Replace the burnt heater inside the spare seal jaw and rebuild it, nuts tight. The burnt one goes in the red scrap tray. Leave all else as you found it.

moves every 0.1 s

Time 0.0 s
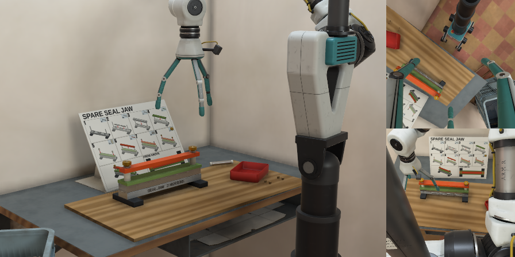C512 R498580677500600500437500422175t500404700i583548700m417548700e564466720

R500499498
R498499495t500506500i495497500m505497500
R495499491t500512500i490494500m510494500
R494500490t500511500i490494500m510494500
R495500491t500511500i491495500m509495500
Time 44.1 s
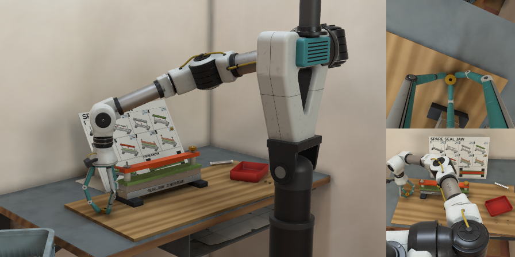C512 R431663682499600500443500582027t500480699i517509699m482511699e512557707

Rt500498500i501501500m498501500
Rt500495500i505503500m496502500
hold
Rt500497501
Rt500498501m499501501
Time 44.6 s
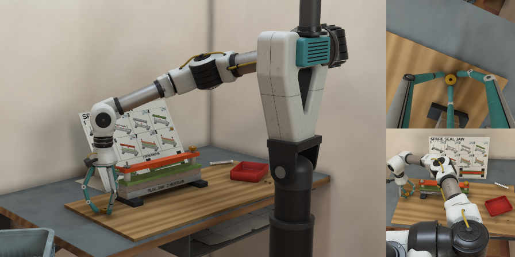C512 R431663682499600500443500582040t500474700i523513699m477514700e512557707

hold
Ri501500500m499500500
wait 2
R500493499500501500500
R500486499500503500500
R500473499500508500500e499482507
R500462499500513500500
R501448498500517500500
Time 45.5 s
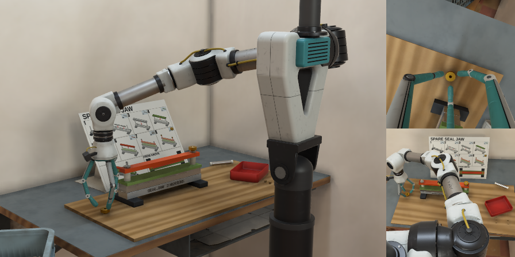C512 R431656682499600500449500586041t500474700i523513699m477513699e512553709

R501437498500519500500
R502430500500520500500
R505428503500520499500
R513434512500521499500
R522443522500522499500
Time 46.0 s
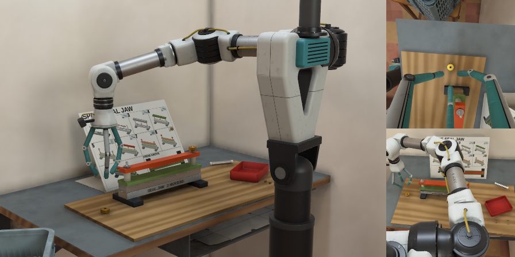C512 R432633683499600500471500596041t500474700i523513699m477513699e514537716

R534460535500522500500
R542476544500523500500
R548490551500523499500e545485547
R550497553499524499500e548488545
R550500553499524499500
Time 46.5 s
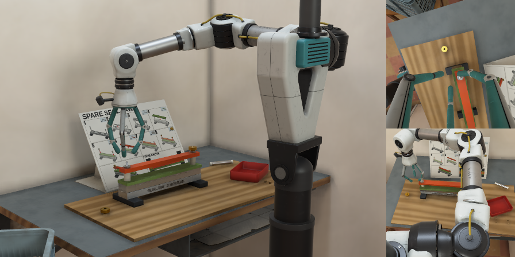C512 R448620701499600500505500600041t500474700i523513699m477513699e530527734

R550501553500524499500
R550502552500523499500
R550503553500523499500
R550502553500523499500
R551502553500523499500
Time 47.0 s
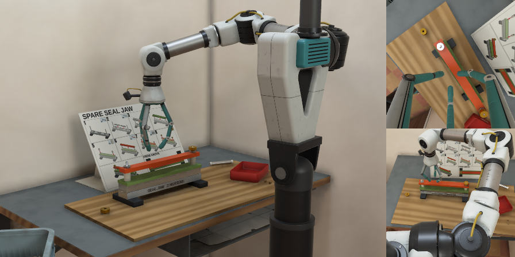C512 R468622723499600500537500593041t500474700i523513699m477513699e551525748

R551502553500523499500
R551502553500523499500e556499520
R550502552500522500500e556500517
R548502551500521500500e551499513
R543502546500520500500e546501510
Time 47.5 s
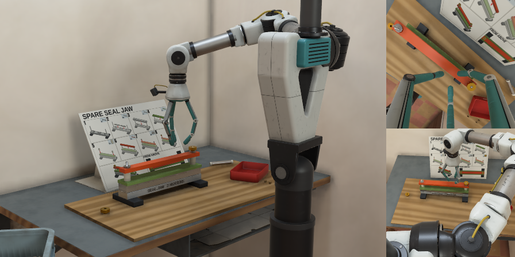C512 R488623744499600500564501577041t500474700i523513699m477513699e573525756

R537501539500520499500e539502507
R528500529501519499500e529505505
R520500520501520499500e521504503
R511499511501530500500e510500501
R505499504500542500500
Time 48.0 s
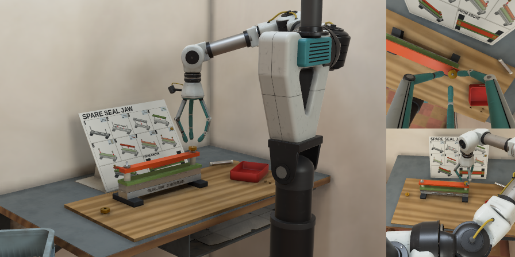C512 R499623756500600500581500559041t500474700i523513699m477513699e585525758

R501498501500552500500
R500498499500556500500
R500499499500558500500
R500499498500555500500
R500499498500540500500
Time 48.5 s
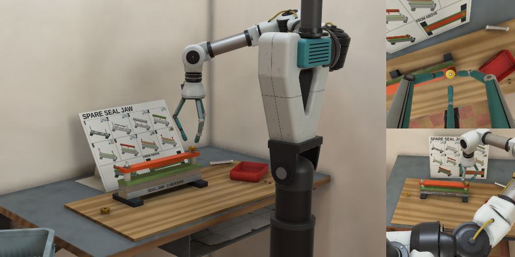C512 R500624757500600500599501485041t500474700i523513699m477513699e585525758

R500499498500523500500
hold
hold
hold
hold
R500503499
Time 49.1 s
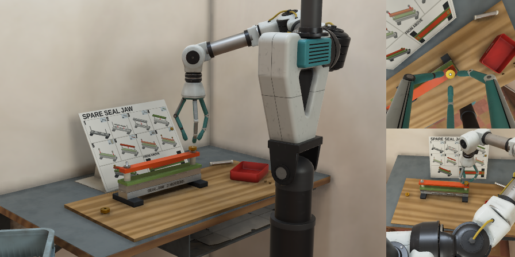C512 R500624757500600500594500465041t500474700i523513699m477513699e585525758

R500508499500500499500
R500514500
R499518500e494506500
R499518499
R499515498
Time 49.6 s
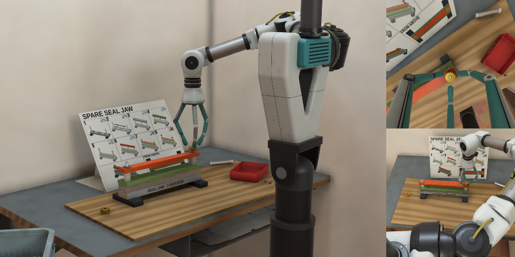C512 R500628758501600500594499465041t500474700i523513699m477513699e583526758

R500510498
hold
hold
Rt500503500i498499500m502499500
Rt500505500i496498500m504498500
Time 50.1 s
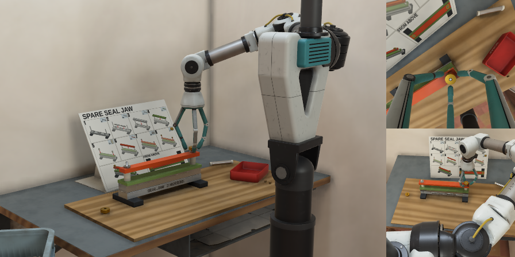C512 R499632758501600500594499465040t500474700i523513699m477513699e582527758

Rt500505500
Rt500505500i496498500m504498500
Ri496498500m504498500
Rt500501500i499500500m501500500
Rt500508497i491495497m508495497
Rt500517494i481489493m519489493
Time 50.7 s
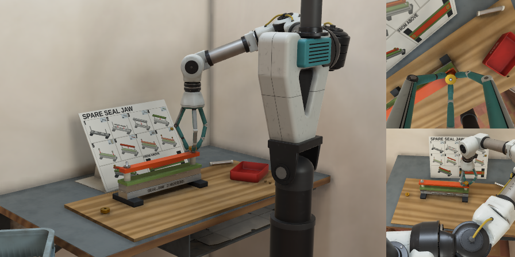C512 R499632758500600500594500465026t500481699i517510699m483509699e582527758

Rt500524491i472483488m528484488
Ri473483487
Rt500524491i472482487m529484487
Rt500525490i470481485m531483485
hold
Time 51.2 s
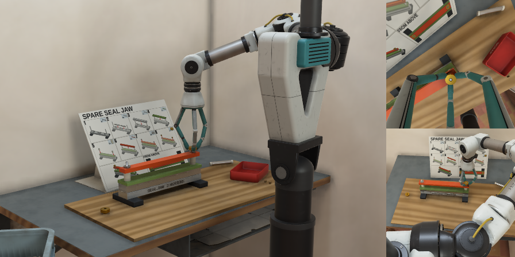C512 R499632758500600500594500465023t500482698i515510698m484509698e582527758

hold
R501497498500488500500m531483486
R501497498500475500500
R501498498500456500500
R501498498500441500500
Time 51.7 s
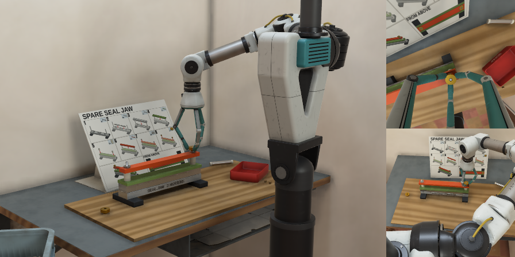C512 R499632758501600500599499486023t500483698i516510698m484509698e583528758

R501497498500431500500e504505501
R501497498500426500500
R501497498500425500500e501501500
R501498498500424500500
R501497498500424500500
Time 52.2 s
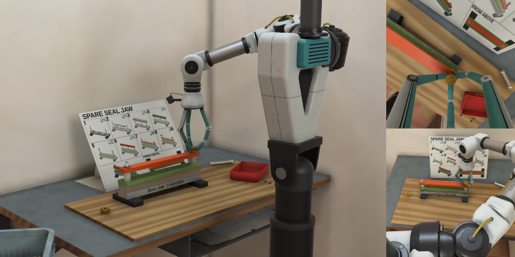C512 R499632758501600500559499581023t500483698i516509698m485509698e583529758

R501497498499424500500
R501498499499425500500e504505501
R501497499499425500500
R501497499500425500500
R501498498500424500500e501502500
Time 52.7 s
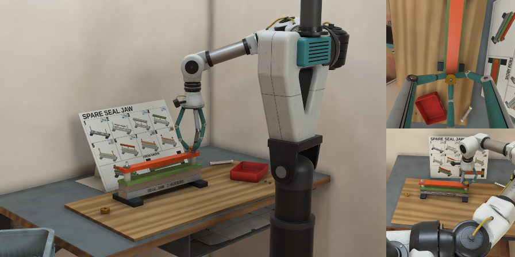C512 R500632758500600500470500595023t500483698i516509698m485510698e584531759

R501498498500424500500
R501497499500427500500t500518494i477485490m523486490
R501497499500441500500t500506498i492495497m508495497
R501498498500457500500t500499500i501500500m499500500
R500498498500476500500t500499500i501500500m499501500
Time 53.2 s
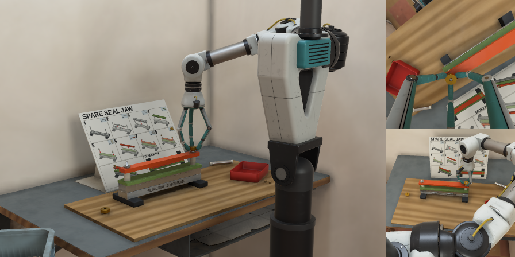C512 R500632758500600500405500532027t500481698i518511699m483510699e585532759

R500498498t500498500i501500500m499501500
Rt500498500i501500500m499501500
Rt500498500i501500500
Rt500499500
Rt500499500i501500500m499501500
Rt500498500i502501500m498501500
Rt500498501
Rt500498501
R499498498m499500501
Rt500499500
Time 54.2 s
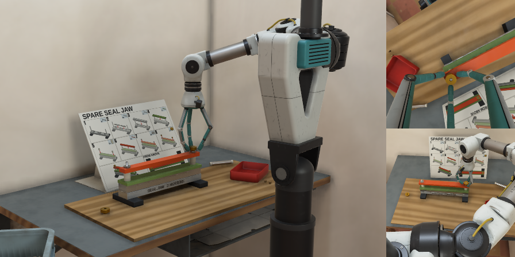C512 R500632758500600500403500526036t500476699i521512699m479512699e584532759

hold
hold
hold
R500499498500522500500
R500499498500545500500e500499500
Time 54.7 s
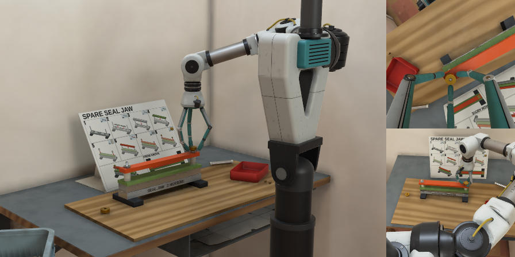C512 R499632758500600500407500535036t500475699i521512699m479512700e584532759

R500499498500565500500
R500499498500572500500
R501499498500574500500
R501499499500575500500e500497500
R500498499501575500500
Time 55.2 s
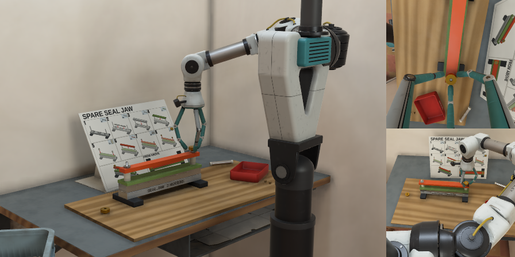C512 R499632757500600500468500595036t500475699i521512699m479512700e584531759

R500498499501575500500
R500499498501575500500e499497499
R500499498500575500500
R500499498500575500500
R500498499500575500500
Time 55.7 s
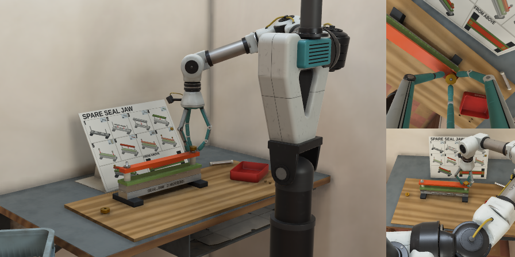C512 R499632757500600500572500569036t500475699i521512699m479512700e583529758

R500498499500575500500e500497500
R500499499501575500500
R500499499501575500500
R500499498501575500500e500498500
R501499499500575500500
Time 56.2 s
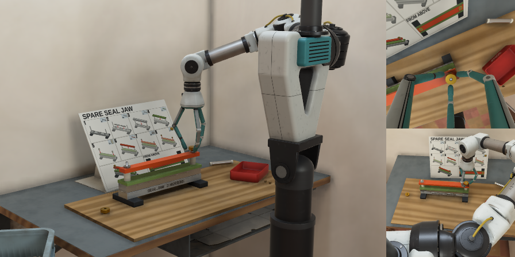C512 R499632758500600500599500484036t500475699i521512699m479512700e583528758

R501498499500575500500e498495499
R500499499500575500500
R500498499501575500500
R500498498501575500500
R501498498500575500500
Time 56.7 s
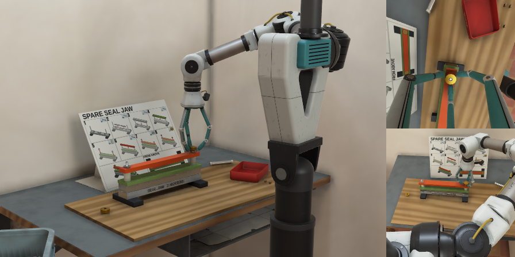C512 R499632758500600500527500404036t500475699i521512699m479512700e582526758

R501499498500575500500e500497500
R500499499500575500500
R500499499500575500500
R500499498500575500500e498494499
R500499498500575500500
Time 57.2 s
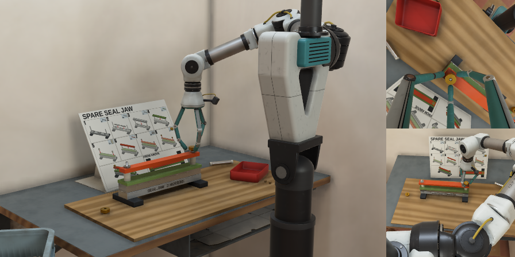C512 R499632758500600500431500427036t500475699i521512699m479512700e582524758

R500498498500572500500t500502501i499499501m503498500
R500498498500559500500t500504501i497498501m505497500
R500498498500542500500t500505500i496498500m505497500
R501499498500524500500t500503499m503499499
Rt500508497i491495497m509494497
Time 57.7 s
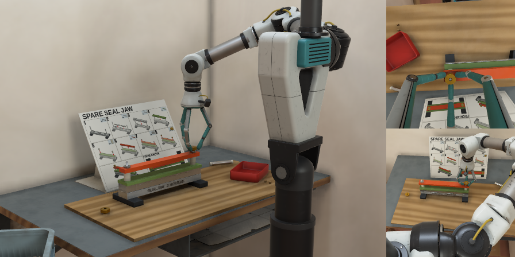C512 R499632758500600500401500484028t500479700i518510700m483511700e581522757

Rt500510497i488493496m512491495
Rt500508498i491495497m511492496
Rt500509497i489494496m513491495
Rt500511497i487493495m515490494
R501498498500487500500
R500498498500466500500
R500498499500445500500t500510497
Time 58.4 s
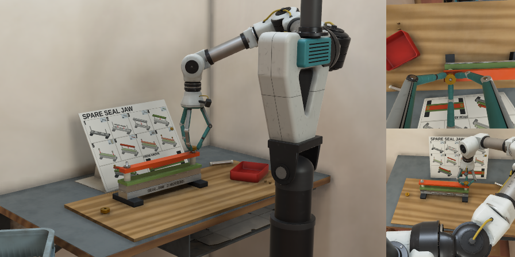C512 R499632758500600500403500476025t500481699i515510699m483510699e581523758

R500498499500432500500e502506501
R500498499500427500500
R500498499501426500500
R500498499501425500500
R500498498500425500500e503505501
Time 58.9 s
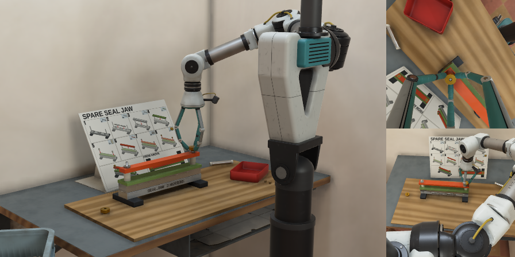C512 R499632758500600500455500411025t500481699i515510699m484510699e582525758

R500498498500425500500
R499498498500425500500t500511497i487491495m516489494
R499498498500425500500t500510497i488492495m515490494
R499498498500425500500e503506501
R499498498500425500500t500512497i485491495m516489494
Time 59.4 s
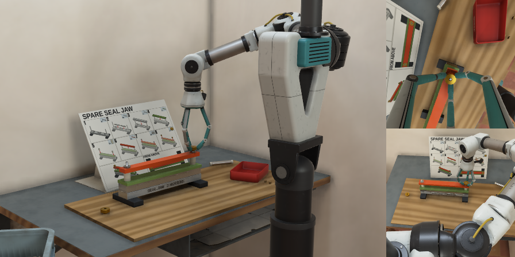C512 R499632758501600500554500416024t500481699i516509699m484510699e582527758

R500498498500425500500t500510497i487492495m514490495
R500498498500425500500t500511497i486492495m515490494e501502500
R500498498500425500500t500513496i484490494m517488493
R500498498500425500500t500511497i486491495m515489494
R500498498500425500500
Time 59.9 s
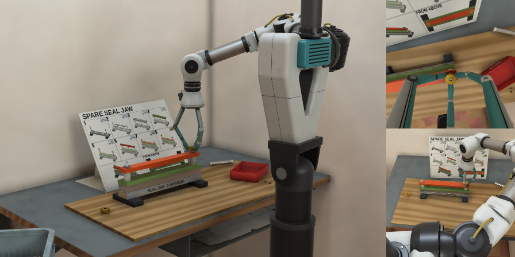C512 R499632758501600500600499502024t500481699i516510699m484510699e583528758

R500498497500425500500t500512496i484490493m517488493
R500498497500425500500t500514496i482489493m519487492e503505501
R500498497499425500500t500510497i487492495m514490494
R500498497499425500500i486491495m515490494
R500498497499425500500t500512497i484490494m517488493e501502500
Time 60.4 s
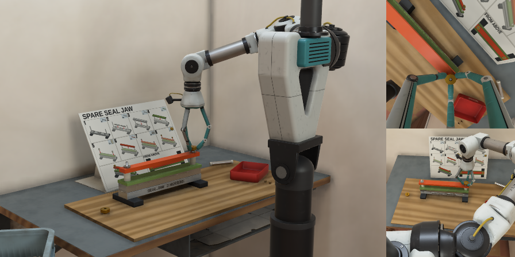C512 R499631758500600500550500587024t500482699i516510699m484510699e583530759

R500498497500425500500t500514496i482488493m520487492
R500498497500425500500i481488492m521486491
R501498498500425500500
R501498498500425500500m521487492
R501498498500425500500e502503501
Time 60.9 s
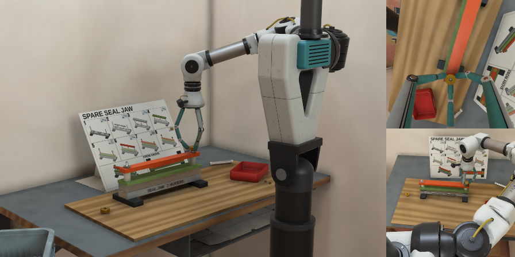C512 R499631758500600500442500582024t500482699i515510698m484509699e584531759

R501498498500434500500t500507498i491494497m510493497
R501498498500450500500t500501500i499500500m500499500
R501498498500468500500t500499500i501500500m499500500
Rt500499500i502500500
R500499499500493500500t500498500i502500500m500501500
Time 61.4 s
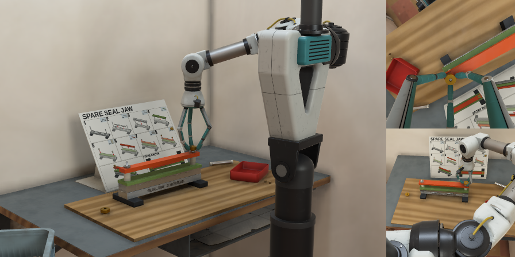C512 R499631757500600500405500531028t500480699i516512699m481510700e584531759

R500499499t500497500i502501500m499501500
Rm499502499
Rm499501499
R500499499500504500500t500499500i502500500m499501500
R500499499500523500500t500498500i502500500
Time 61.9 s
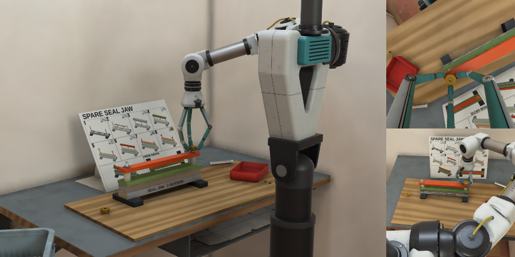C512 R499631757500600500404500528033t500477699i519512699m480512699e584531759

R500499498500545500500i502500500m499500500
R500498498500563500500
R500498498501571500500
R500498498501574500500
R500499498500574500500
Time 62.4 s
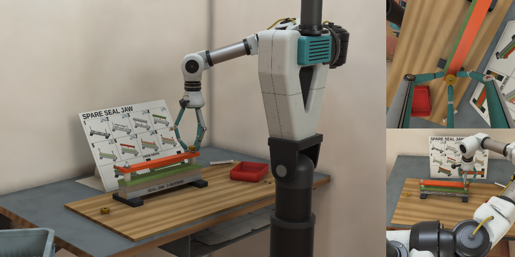C512 R499631758500600500450500587036t500475699i521512699m479512699e584532759

R500499498500575500500
R500499499500575500500
R500498499500575500500
R500498499500575500500
R500498498500575500500
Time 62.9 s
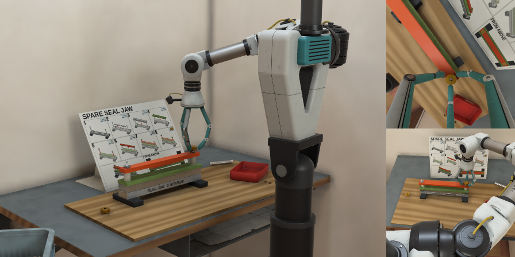C512 R499631758500600500548500587036t500475699i521512699m479512699e584532759

R500499498501575500500
R500499499501575500500
R500499499501574500500
R500499499500574500500
R501499499500575500500
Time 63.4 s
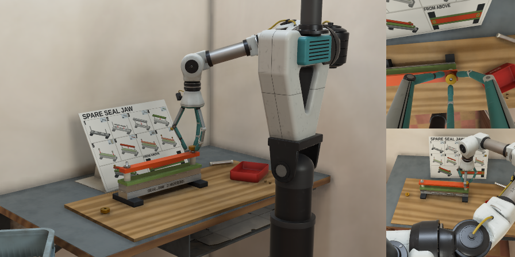C512 R499631758500600500600500504036t500475699i521512699m479512699e584533759

R501499499500575500500
R500498498500575500500
R500498498500575500500
R500498498500575500500
R501499499501575500500
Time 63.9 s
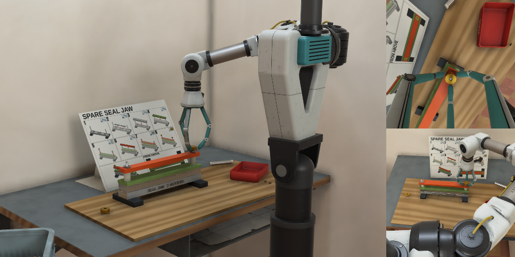C512 R499631758500600500563500422036t500475699i521512699m479512699e585534759

R501499499501575500500
R500499499500575500500
R500498498500575500500
R500498498500575500500
R500498498500575500500
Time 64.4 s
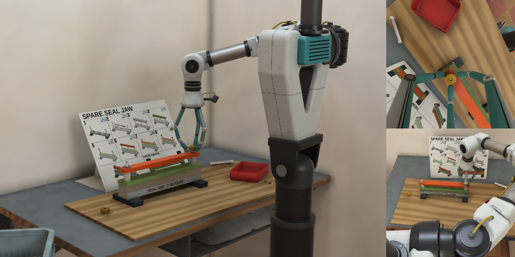C512 R499631758500600500456500410036t500475699i521512699m479512699e585534759

R500499498500574500500
R501499498500572500500t500502500i499499500m502499500
R501499498500559500500t500504500i497498500m504498500
R501499498500542500500t500504500
R500499498500524500500t500504500i497498500m503498500
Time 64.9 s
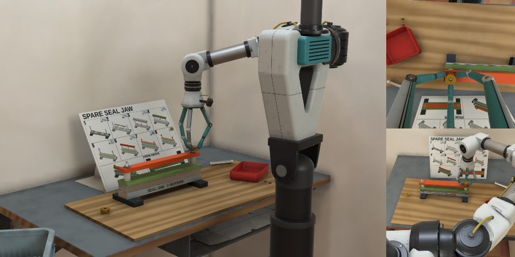C512 R499631758500600500403500478030t500479699i518511699m482511699e585535759

Rt500501499m503498499
Rt500505498i492496497m509494497
hold
Rt500506498i492496497m509494497
Rt500507498i491495497m511493496
R501498499500487500500t500509498i489494497m513492496
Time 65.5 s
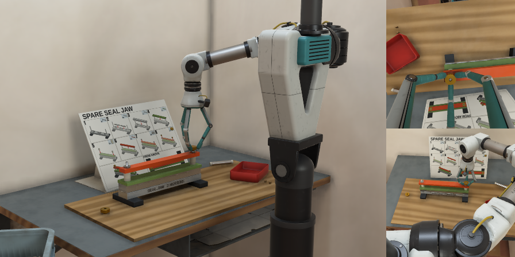C512 R499631758500600500401500487026t500481698i516509698m483510699e585535759

R500498499500466500500
R500498499500445500500
R500498499500432500500i489493496m513492495
R500498499500427500500e499501500
R500498499500425500500
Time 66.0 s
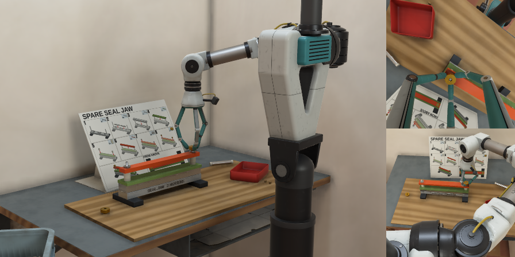C512 R499631758500600500438500422025t500481698i516509699m483510699e586536759

R500498499500425500500t500509497i488493495m513491495
R500498499500424500500i489494496m512492496
R500498499500425500500t500510497i487493495m514491495
R499498498500424500500t500508498i489493496m513492495e500500500
R499498498500425500500t500510497i487492495m515491494
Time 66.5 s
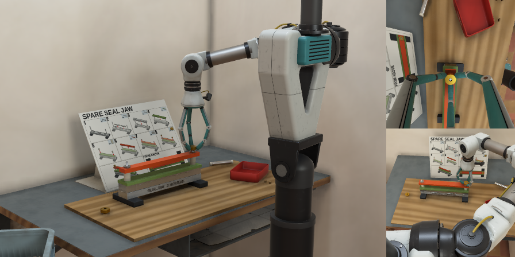C512 R500631758501600500536500407025t500481698i516509699m483510699e585536759

R499498498500425501500t500509498i488493496m514491495
R499498498500425501500t500508498i489494496m512492496
R499498498500425501500t500509497i488493495m513491495e500501500
R499498497500424500500t500511496i485491494m515490494
R499498497500424500500t500512496i484490493m518489493
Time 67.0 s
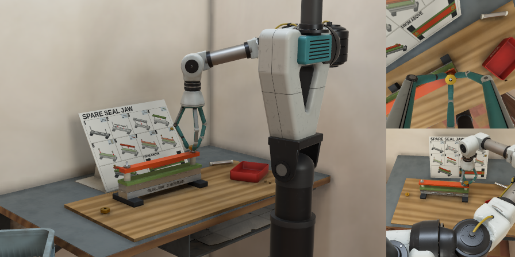C512 R499631758500600500598500483025t500482698i516509698m483510699e585536759

R500498497500424500500t500510497i485491494m516490494
R500498497500425500500t500511497i483490493m518489493
R501498497500425500500t500512497i482490493m519488493e502501500
R500498497500425500500
R501498497500425500500t500512496
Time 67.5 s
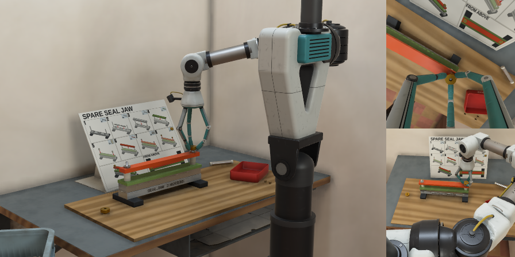C512 R499631758500600500565499576024t500482698i516509698m484510699e585536759

R501498497500425500500
R501498498500425500500e502500501
R501498498500425500500
R501498498499425500500
R501498498499425500500
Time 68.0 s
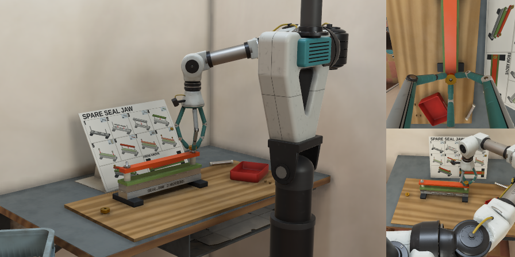C512 R499631758500600500469500595024t500482698i516510698m483510699e586536759

R500498498500424500500e501499500
R501498498500424500500t500509498i485491495m517491494
R500498498500433500500t500504499i493495498m509495497
R500498499500449500500t500501500i500501500m501500500
R500498499500468500500t500500499i501501500m499500500
